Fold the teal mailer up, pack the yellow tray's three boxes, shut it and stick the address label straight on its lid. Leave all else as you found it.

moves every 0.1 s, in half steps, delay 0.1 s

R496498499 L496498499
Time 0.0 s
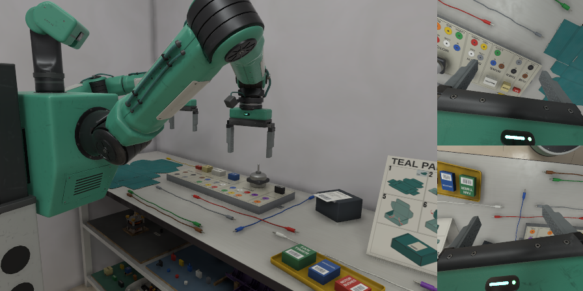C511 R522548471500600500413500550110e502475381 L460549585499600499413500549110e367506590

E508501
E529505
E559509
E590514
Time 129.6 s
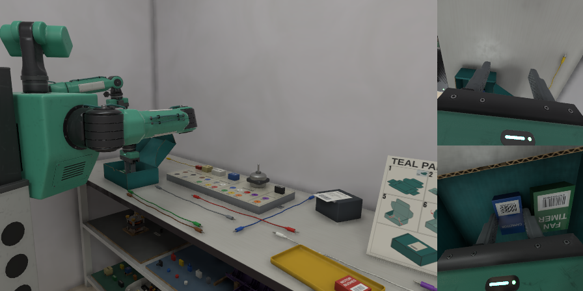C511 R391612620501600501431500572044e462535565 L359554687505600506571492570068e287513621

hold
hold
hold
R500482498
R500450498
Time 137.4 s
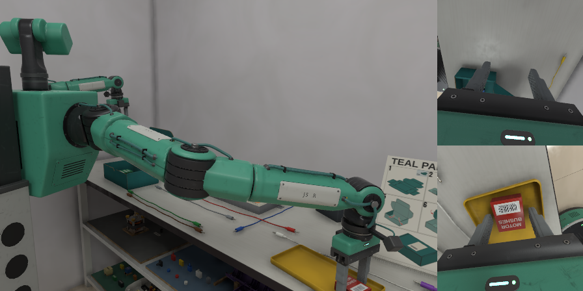C511 R578612412499600500415499447061e486543405 L359554686505600506571492570068e287513621

R498498500502500500497
hold
R498498498500500500497
R498496500
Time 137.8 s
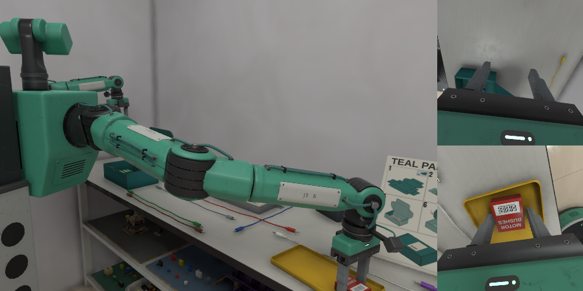C511 R578612412499600501415499447058e486543405 L359554686505600506571492570068e287513621

R498496500500500500497
hold
R498498500500500498497
hold
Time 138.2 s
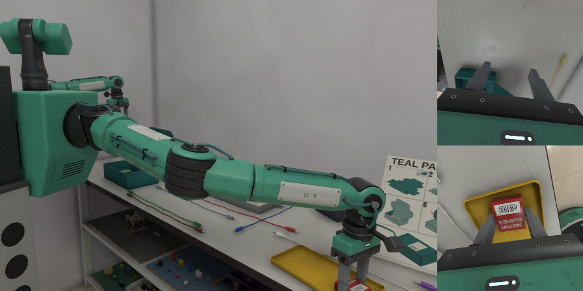C511 R578612412499600500415499447052e486543405 L359554686505600506571492570068e287513621

R498498500500500500497
hold
R498498500500500500497
hold
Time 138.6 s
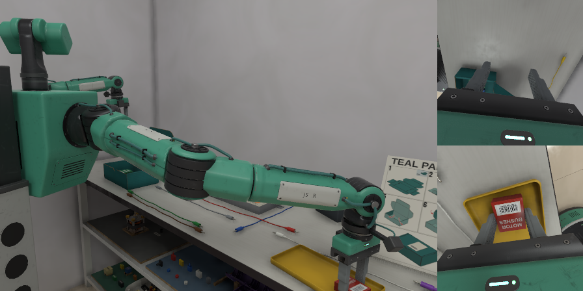C511 R578612412499600500415499447049e486543405 L359554686505600506571492570068e287513621

R498474498500500500497
R498440498
R491414505
R485402515500502500500
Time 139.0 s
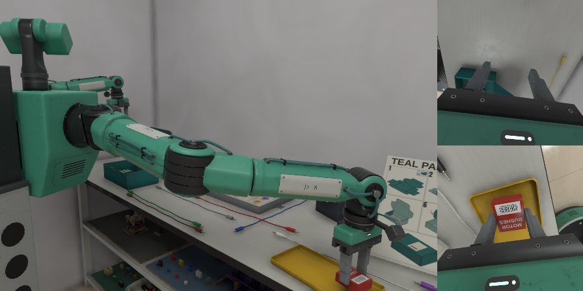C511 R578604412499600500415499447049e486541405 L360554686505600506571492570068e287513621

R468424539500508500500
R449462567500512500500e472502475
R440484583500514500500
R435494586502516500500
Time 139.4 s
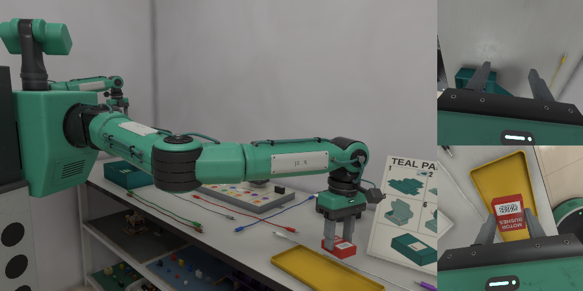C511 R568590426500600500411499454049e479538398 L359554686505600506571492570068e287513621

R433498588502516500500
R433498588502516502500e487506491
R431498590502518502500e492510495
R433498590502518500500e498510500
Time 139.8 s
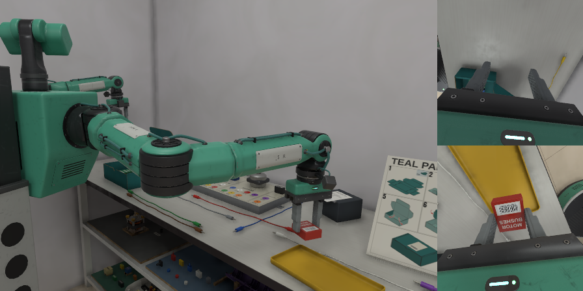C511 R556590443500600500407500464049e476538396 L359554686505600506571492570068e288513621

R433496590502516500500e506502505
R433496588502516502500e509502507
R431498588502516502500e517504514
R433498588502516502500e522504518
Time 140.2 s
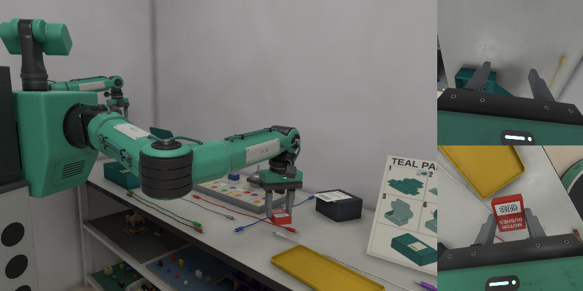C511 R540590465500600500402500478049e476540396 L359554686505600506571492570068e288513621

R433498590500516500500e528502523
R433496588500516500500
R433494588502516502500
R433496586502516502500e543494538
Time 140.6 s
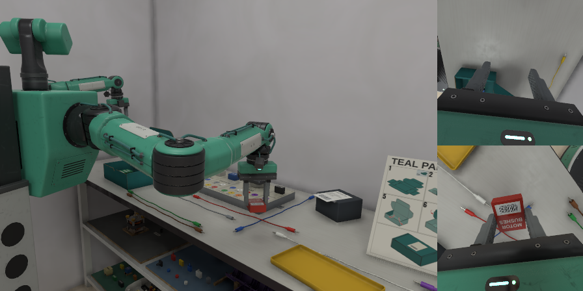C511 R526589485500600500400500490049e483539402 L359554686505600506571492570068e287513621

R435496586502516500500e546496545
R435496586502516500500e549492551
R433496586500516502500e555488560
R433496588500516502500e558490570
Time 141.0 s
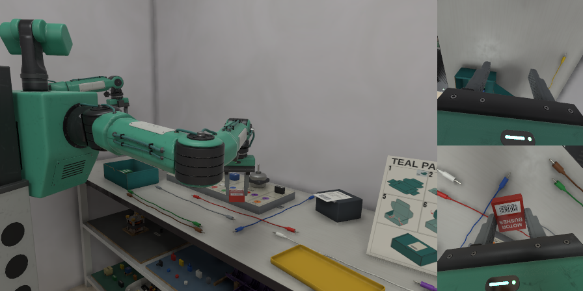C511 R511589504500600500400500503049e494537413 L359554686505600506571492570068e287513621

R435494586502514500500
R435494586502516500500
R434496584500516500500
R436496584500516500500
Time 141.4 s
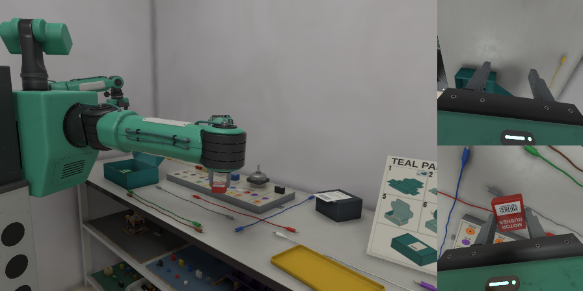C511 R499588522500600501401500513049e503534425 L359554686505600506571492570068e287513621

R434496584502516500500
R432496584502516502500
R428494577500518502500
R421494571500520500500
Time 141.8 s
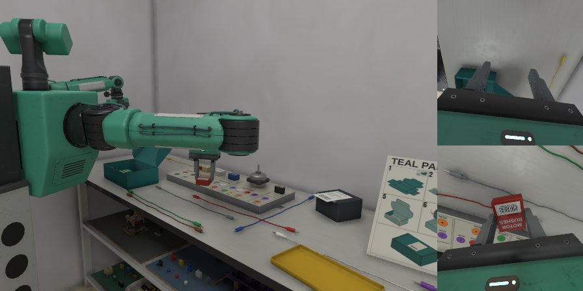C511 R482588543500600500404499528049e514529455 L359554687505600506571492570068e287513621

R415496564502520500500e513480616
R414496560502520500500
R412494562500520500500
R412498562500522500500
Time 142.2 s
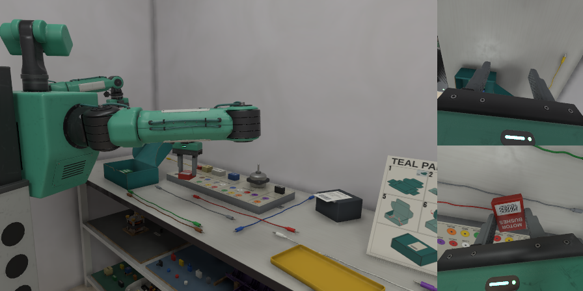C511 R466588556500600501409500540049e516526474 L359554687505600506571492570068e287513621

R414498562502522500500
R412496562502520500500e476486620
R412496562500520500500e468484620
R414496560500522500500e459492617
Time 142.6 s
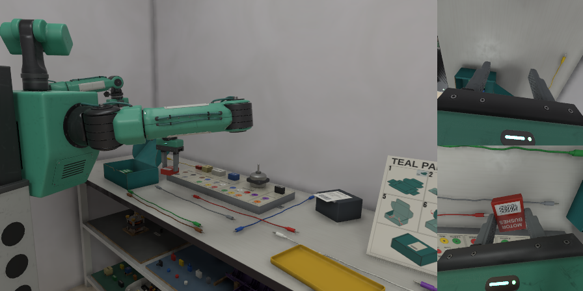C511 R446587570501600501416500555049e513523501 L359554687505600506571492570068e287513621

R414498562500522502500e451496612
R414496562502520502500e448494601
R414498562502518500500
R415498564502516500500
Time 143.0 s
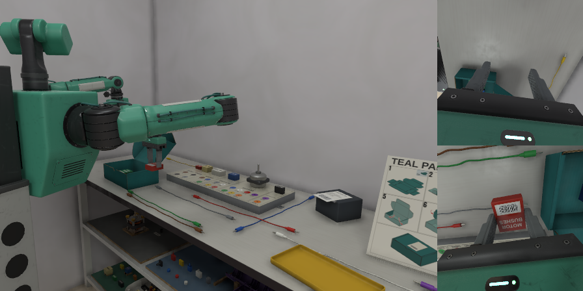C511 R424587586500600501427500569049e499521532 L359555687505600506571492570068e287513621

R421502569500510500500
R425506573500504500500e430506582
R431516572e431512572
R435532566e432522564
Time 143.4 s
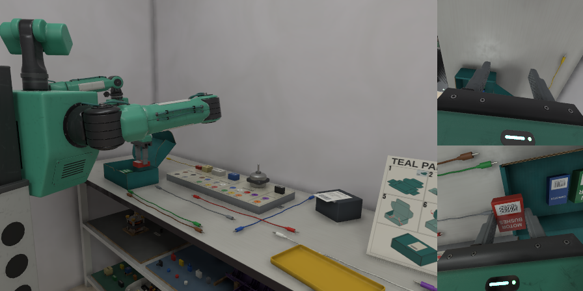C511 R407589602501600500431500572049e483522550 L359554687505600506571492570068e287512621

R458560544e454538542
R484586517e478550520
R500590500e491552507 Le508502501
R504572496e498542502
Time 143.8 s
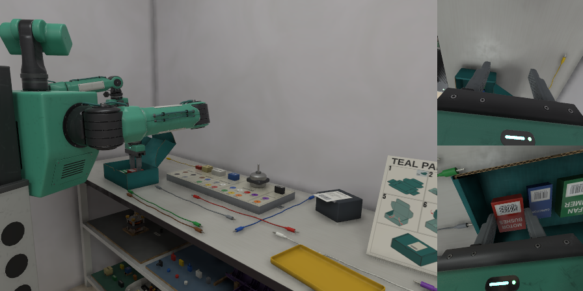C511 R401604609501600500431500572049e476529556 L359555687506600506571492570068e287513621

R502542498
hold
R502498498502500500500
hold
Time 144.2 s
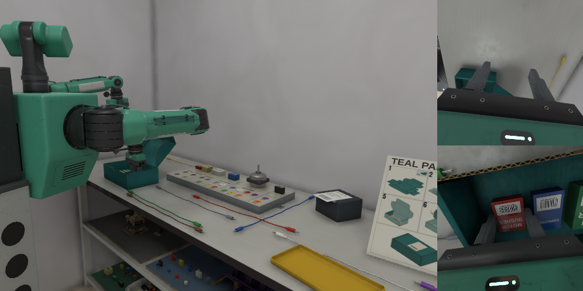C511 R401612609501600501431500572049e475535557 L359554687506600506571492570068e287513621

R500498498500500500508
R500498498
hold
hold
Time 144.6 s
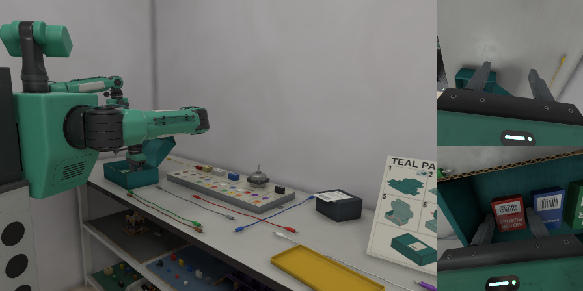C511 R401612609501600501431500572057e475535557 L359554687505600506571492570068e287513621

hold
R500476498
R502444498
R507418495500498500500
R509406487500496500494e513448487
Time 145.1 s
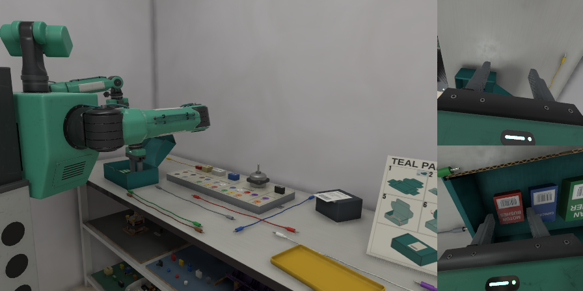C511 R401604609501600501431500572057e476532556 L359555687505600506571492570068e287513621

R527414468500488500500
R547432448500476498488
R565454434500470498500
R571470427500468498496
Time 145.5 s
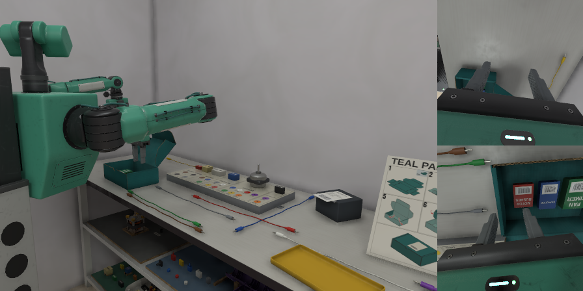C511 R411586599501600502420500560045e487521546 L359554687506600506571492570068e287513621

R576482425498468496500
R579486429497468494500e558486423
R585488436497474490500
R590492440499480486497
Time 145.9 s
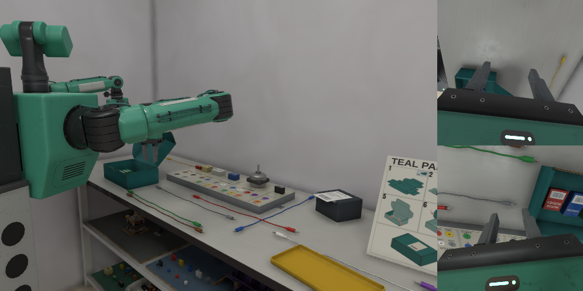C511 R428582584506600502409505540041e500518528 L359554687505600506571492570068e287513621

R596496445500482482500
R597496451498484480500
R599496453498486478500e531494425
R599498453498486478500e528496422
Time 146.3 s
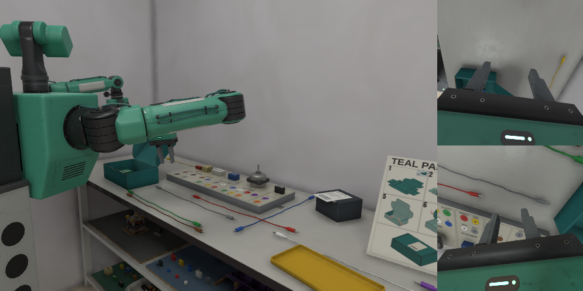C511 R450582572520598503406518529038e509517510 L359554687505600506571492570068e287513621

R597496453500486478500e526504418
R597496453500488480497e522506414
R599496453500488480500
R597496455500486478500
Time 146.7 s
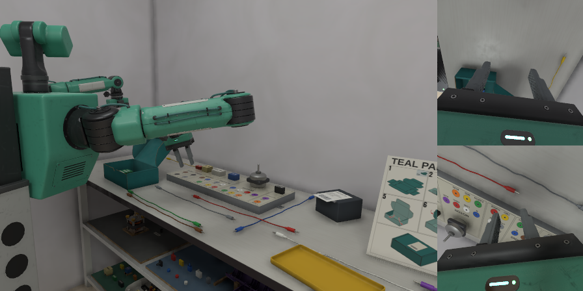C511 R470581564533594505407531520035e513518495 L359554687505600506571492570068e287513621

R595494455498486478500
R595494455498486478500
R597494455500486478500
R597494455500488480497
